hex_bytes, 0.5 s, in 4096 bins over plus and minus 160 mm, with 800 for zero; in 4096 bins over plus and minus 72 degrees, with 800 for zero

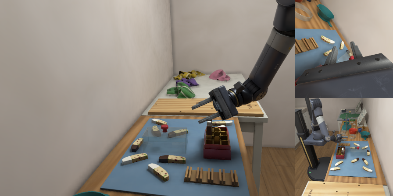R 155 282 744, -94 26 -23, -34 -84 42, 42. Base. Camera 463, -2 27 96, 100 8 0

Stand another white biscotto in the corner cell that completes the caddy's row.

94C7D6AA493AA023629DD800800800
